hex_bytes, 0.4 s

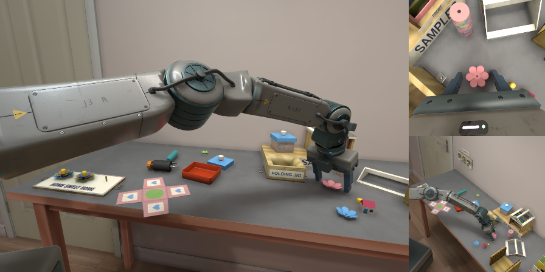R 382 276 532, 36 90 24, 55 0 -83, 69. Base. Camera 294, 1 26 96, 100 -2 0

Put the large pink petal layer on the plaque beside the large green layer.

7FC80180C80080080080E800800800
